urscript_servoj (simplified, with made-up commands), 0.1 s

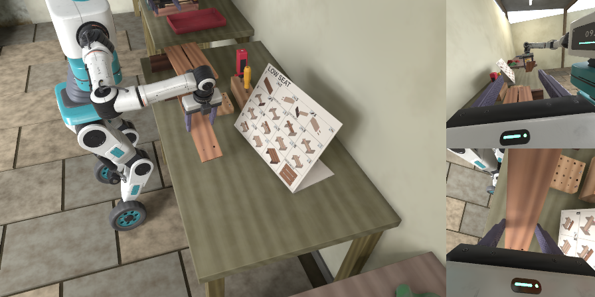R joints 116 103 -108 93 -78 99 -95, 304 -539 141, 2 29 -96, 100 -3 1, 80. L joints 81 65 -92 99 0 61 -100, 434 106 304, -8 -100 0, -100 8 1, 97. Torso joints 331. Base. Camera -66 -1476 998, 32 64 -70, 90 -44 0
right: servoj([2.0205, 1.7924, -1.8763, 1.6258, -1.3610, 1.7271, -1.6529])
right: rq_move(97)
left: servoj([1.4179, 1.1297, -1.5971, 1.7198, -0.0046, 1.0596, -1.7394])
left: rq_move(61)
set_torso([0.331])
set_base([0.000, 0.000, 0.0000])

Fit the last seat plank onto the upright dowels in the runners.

right: servoj([2.0223, 1.7652, -1.8622, 1.6956, -1.2247, 1.7139, -1.5389])
right: rq_move(124)
left: servoj([1.4300, 1.0722, -1.6042, 1.7789, 0.0025, 0.9448, -1.7414])
set_torso([0.329])
set_base([0.000, 0.000, 0.0004])
